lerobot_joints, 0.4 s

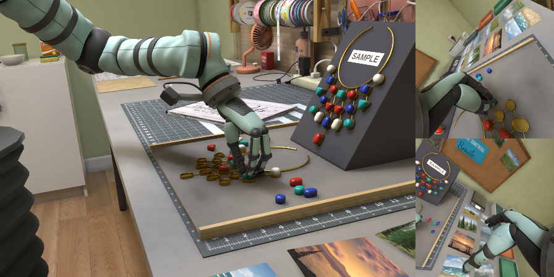R joints 124 34 -89 104 -129 93 -109, 464 55 325, 0 0 -100, 100 0 0, 81, tips 13 -10 103, 18 89 104, 3 90 105. L joints 23 52 -28 109 67 -66 24, 470 233 33, 0 0 -100, -82 57 0, 2, tips 13 -30 105, 18 -45 106, 3 -45 106. Torso joints 232. Camera 485 -395 286, -11 95 -30, 99 10 -7
{"right_j1.pos": 124.3, "right_j2.pos": 33.9, "right_j3.pos": -89.1, "right_j4.pos": 103.8, "right_j5.pos": -129.1, "right_j6.pos": 93.5, "right_j7.pos": -108.8, "right_grip.pos": 100, "right_thumb_x.pos": 12.6, "right_thumb_y.pos": -10.3, "right_thumb_z.pos": 103.3, "right_index_x.pos": 17.8, "right_index_y.pos": 89.0, "right_index_z.pos": 104.3, "right_middle_x.pos": 3.4, "right_middle_y.pos": 89.6, "right_middle_z.pos": 105.3, "left_j1.pos": 22.9, "left_j2.pos": 52.2, "left_j3.pos": -28.4, "left_j4.pos": 109.4, "left_j5.pos": 66.6, "left_j6.pos": -65.6, "left_j7.pos": 23.6, "left_grip.pos": 3, "left_thumb_x.pos": 13.0, "left_thumb_y.pos": -29.8, "left_thumb_z.pos": 104.7, "left_index_x.pos": 17.6, "left_index_y.pos": -44.8, "left_index_z.pos": 105.9, "left_middle_x.pos": 3.3, "left_middle_y.pos": -44.6, "left_middle_z.pos": 105.9, "t1.pos": 231.5}

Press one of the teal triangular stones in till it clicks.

{"right_j1.pos": 124.3, "right_j2.pos": 33.9, "right_j3.pos": -89.1, "right_j4.pos": 103.7, "right_j5.pos": -129.0, "right_j6.pos": 93.4, "right_j7.pos": -108.8, "right_grip.pos": 100, "right_thumb_x.pos": 12.6, "right_thumb_y.pos": -10.3, "right_thumb_z.pos": 103.3, "right_index_x.pos": 17.8, "right_index_y.pos": 89.0, "right_index_z.pos": 104.3, "right_middle_x.pos": 3.4, "right_middle_y.pos": 89.6, "right_middle_z.pos": 105.3, "left_j1.pos": 22.6, "left_j2.pos": 51.8, "left_j3.pos": -28.6, "left_j4.pos": 108.9, "left_j5.pos": 66.0, "left_j6.pos": -65.0, "left_j7.pos": 23.2, "left_grip.pos": 0, "left_thumb_x.pos": 12.9, "left_thumb_y.pos": -37.4, "left_thumb_z.pos": 103.7, "left_index_x.pos": 17.6, "left_index_y.pos": -42.8, "left_index_z.pos": 104.1, "left_middle_x.pos": 3.4, "left_middle_y.pos": -42.9, "left_middle_z.pos": 104.1, "t1.pos": 231.4}
